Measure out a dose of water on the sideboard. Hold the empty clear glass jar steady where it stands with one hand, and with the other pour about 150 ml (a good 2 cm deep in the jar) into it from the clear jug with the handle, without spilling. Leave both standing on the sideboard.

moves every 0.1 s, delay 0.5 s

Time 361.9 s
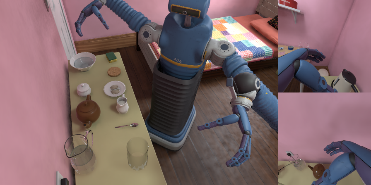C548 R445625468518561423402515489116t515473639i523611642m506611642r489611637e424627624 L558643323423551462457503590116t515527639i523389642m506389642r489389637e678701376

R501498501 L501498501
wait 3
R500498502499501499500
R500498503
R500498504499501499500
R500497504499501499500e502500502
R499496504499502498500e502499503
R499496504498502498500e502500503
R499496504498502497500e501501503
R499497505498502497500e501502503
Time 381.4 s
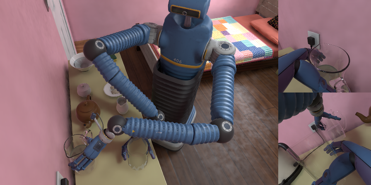C548 R499730352500524403400500500116t515473639i523611642m506611642r489612637e445646458 L430712353432570521529500596116t515527639i523389642m506389642r489388637e594698370

Rt500507502i500492500m500492500r500492500 Li500505500m500505500r500505500
Rt500509502i500491500m500490500r500490500 Li500505500m500505500r500505500
Rt500510501i500490500m500490500r500490500 Li500505500m500505500r500505500
Rt500505501i500502500m500502500r500495500 Li500505500m500501500r500505500
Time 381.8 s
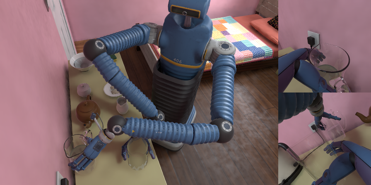C548 R498730352500524403400500500116t515473639i523611642m506611642r489611637e445646458 L429712353432570521529500596116t515527639i523389642m506389642r489389637e594698370

Rt500503500i500505500r500495500 Li500505500r500505500
Rt500505501i500494500m500497500r500499500 Lt500499500i500501500r500501500
Rt500523503i499480500m500487500r500496500 Lt500483505i499509501m500506500r500503500
Rt501540501i499473499m500483499r500494500 Lt500466508i499519501m500512500r500505501
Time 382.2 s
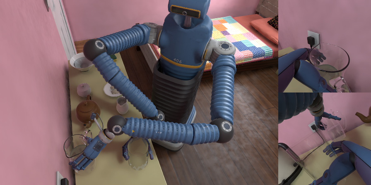C548 R498730352500524403400500500103t515483642i523600642m506601642r490601637e445646458 L429712353432570521529500596116t515527639i523396642m506394642r490395637e594698370

Rt501544499i499475498m500486498r500492500 Lt501457507i499528500m500517500r500509501
Rt502544499i499474498m500485499 Li498528499r500510501
L499499501t502462503i498532497m500521498r500509500
Lt502463503m500521498
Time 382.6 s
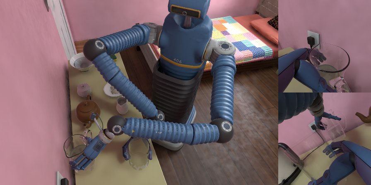C548 R499730352500524403400500500095t515488642i523596642m506599642r489598637e445646458 L429713353432570521529500596114t515526639i523399642m506395642r490397637e594698370

Rm500485498
Lr500509500
hold
hold
R499498501
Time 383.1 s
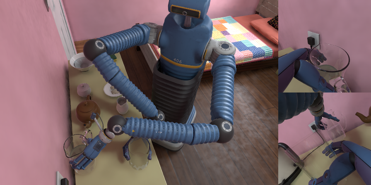C548 R499730352500524403400500500090t515491643i523595642m506597642r489598637e445646458 L429712353431570520529501596097t514511643i524401643m506397642r489399638e594698370

Lt502465504
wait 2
L500493501
L501487503t503465504i497532497m500521499r500510501e496491500
L503479508502497498500e497487500
L508471515504494498500e498485499
L515468525507491498500t504459503i499529497m501517498r501506500e499488499
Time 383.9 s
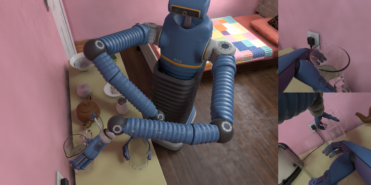C548 R498730352499524403400500500090t515492643i523595642m506598642r489598637e445646458 L429712353431570520529501596098t514512643i524401643m506397642r489399638e594698370

R501498502 L522467530510488497500e501489499
L525472530512486497500e502491499
L525478527512486498500e502494499
Rt503541498i498473497 L525485525513486498500e503497499
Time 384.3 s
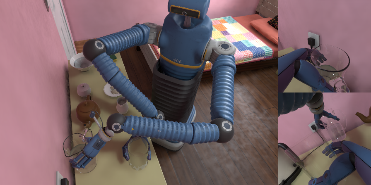C548 R498730352499524403400500501090t515492643i523595642m506598642r489598637e445646458 L430710355432570519527499596097t511513643i522403643m505399643r488400638e594696370

L526485523514487499500e506498498
L527486520514487499500e507501498
L527487517514487500500e507504499
L528488515514487501500e509505499
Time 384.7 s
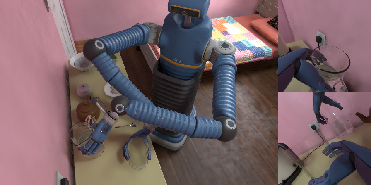C548 R498730352500524403400500500090t515492643i523595642m506598642r489598637e445645458 L438700366430570517509485598096t509512643i523402643m505398642r489399638e596692369

L529489513514487502500e513506498
L529491511514487502500
L528491509514487503500
L528491506514487504500t508462503r500507501
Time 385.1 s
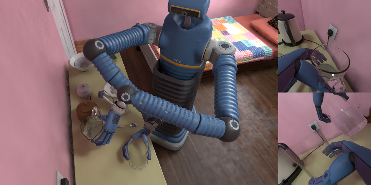C548 R498730352500524403400500500089t516493643i523596642m506598642r489599637e445646458 L448697374427567515489467594096t508511643i523402643m506397642r489398638e599692368

Rt501540499i498471498r501490501 L528492505515487504500
L528493503515487505500
L527493501514487506500e520516500
L524494500513488506500e519515500
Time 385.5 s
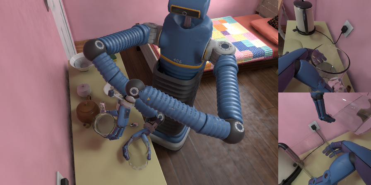C548 R498730352500524403400499500089t516493643i523596642m506598642r489599637e445646458 L459695379422562513474450583096t507510643i524401643m506397642r489397637e604694368

L520493499511489506500e516515501
L515494499509492505500e513513501
L511494499507494504500e511510501
L507495500505497503500e507508501
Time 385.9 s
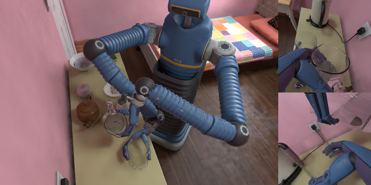C548 R498730352499524403400499500090t516493643i523596642m506598642r490599637e445646458 L470694380417554508463434566096t506509643i524401642m506396642r489396637e611700367

L503495501504499502500e503505501
L500495502504500501500e500504501
Le499505501
L501495502
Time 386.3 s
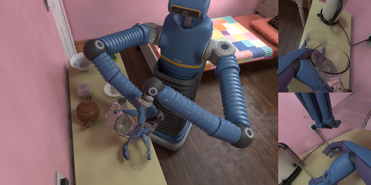C548 R498730352499524403400499500090t515493643i523596642m506598642r490599637e445646458 L477694379412548502460425552096t506509643i524400642m507395642r490395637e618705367

hold
L501494502503500502500
hold
L501494501503500502500
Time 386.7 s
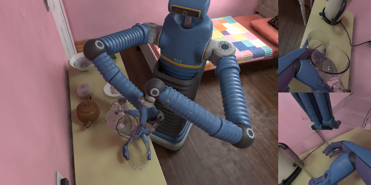C548 R498730352500524403400499500090t515493643i523596642m506598642r490599637e445645458 L478694378412547501460423549096t506508643i524400642m507395642r490395637e620706367

L503493501505500503500
L505491501507499505500
L506490500508499506500e503516503
L506490500508499505500e500522505
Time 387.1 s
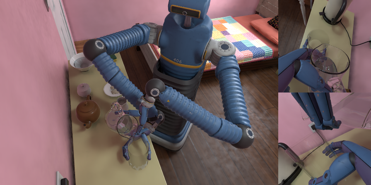C548 R498730352500524403400500500090t515493643i523596642m506598642r490599637e445645458 L478694378411546502460422549096t506508643i524400642m507395642r490395637e620706367

L505492500508499505500e497526507
L504490500508499506500t511464503i497532498m499521499r500508501e496526507
L504492500508499506500t509464503i497531498r500507501e497525507
L503492499508500505500e497521506
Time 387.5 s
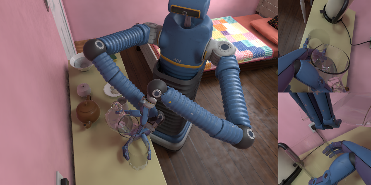C548 R498730352500524403400499500090t515493643i523596642m506598642r490599637e445646458 L479692378410543503463419545096t506508643i525400642m507395642r490395637e621708368

L502490499508500506500e496518506
L502490500509500506500e495519507
L501491500508500505500e494518507
L501491500507500504500e495514506
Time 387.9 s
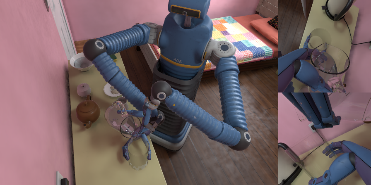C548 R498730352500524403400499500090t516493643i523596642m506598642r490599637e445646458 L481690378407537505467413538096t506508644i525400642m507395642r490394637e621716370

L501493501505500504500e496512505
L501494502504500503500e497508503
L501495502t509462501i497535497m499525499e497506502
L501494501504500502500e497505502
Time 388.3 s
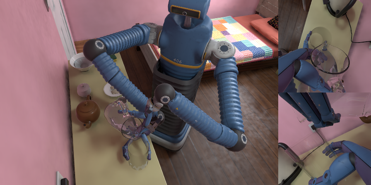C548 R498730352500524403400499500090t516493643i523596642m506598642r490599637e445646458 L482688377405531508472409530096t505507644i525399642m507394641r490393637e619723372

Le497506503
L500494502
L500494502503500502500
L501494502504500503500
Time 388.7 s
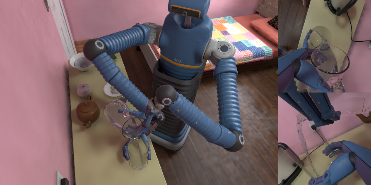C548 R498730352500524403400499500090t516493643i523596642m506598642r490599637e445646458 L482687377405529509475407527096t505507644i525399642m507394641r490393637e618726373

Le497509504
L501494501
L500495501504500502500
hold
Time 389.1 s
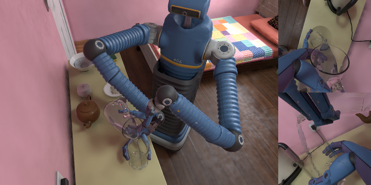C548 R498730352500524403400499500090t516493643i523596642m506598642r490599637e445646458 L482687376404528509475407526095t505506644i526399642m508394641r491393637e618727373

L500495502
hold
hold
Rt501539499m499483499r500491500
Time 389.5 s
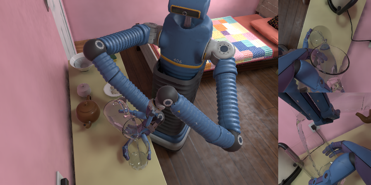C548 R498730352500524403400499500090t516493643i523596642m506598642r490599637e445646458 L482686376404527510476406524095t505506644i526399642m508394641r491393637e617729374

hold
hold
hold
L500495503e496506503
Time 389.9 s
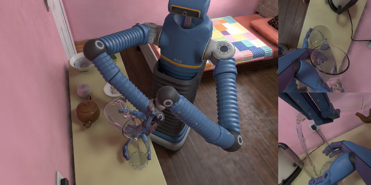C548 R498730352500524403400499500090t516493643i523596642m506598642r490599637e445646458 L482686376404526510477405523095t505506644i526399642m508394641r491393637e617729374

Le495506503
hold
hold
hold
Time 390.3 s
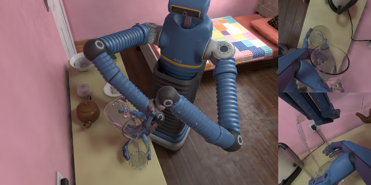C548 R498730352500524403400499500090t515493643i523596642m506598642r489599637e445646458 L482686376404526510477405523095t505506644i526399642m508394641r491393637e617729374

hold
L499499503498500498500
L498502505494500496500
L498503505492500495500
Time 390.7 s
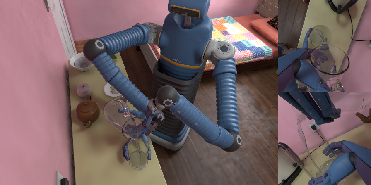C548 R498730352500524403400499500090t516493643i523596642m506598642r489599637e445646458 L482686376404526510477406523095t505506644i526399642m508394641r491393637e616730374

L499502505493500495500
L500499503
L500497502
hold
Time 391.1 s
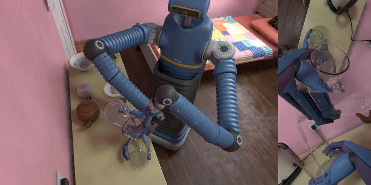C548 R498730352499524403400499500090t515493643i523596642m506598642r489599637e445646458 L482687377405529509474407527095t505506644i526399642m508394641r491393637e616729374

hold
hold
L501495502502500501500
hold
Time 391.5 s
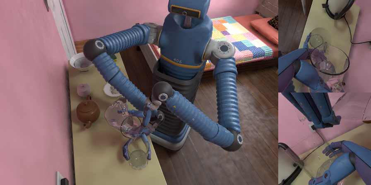C548 R498730352500524403400499500090t516493643i523596642m506598642r489599637e445646458 L481690377407536506468412536095t505506643i526399642m508394641r491393637e616725373

hold
hold
hold
hold
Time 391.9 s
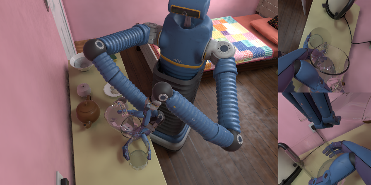C548 R498730352500524403400499500090t516493643i523596642m506598642r489599637e445646458 L481690377407536506468412536095t505506643i526399642m508394641r491393637e616725373

hold
Lt511462501
hold
hold
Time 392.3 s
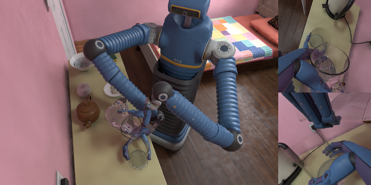C548 R498730352499524403400499500090t516493643i523596642m506598642r489599637e445646458 L481690378407536506468412536095t505506643i526399642m508394641r491393637e616725373

hold
hold
hold
Rt500538499
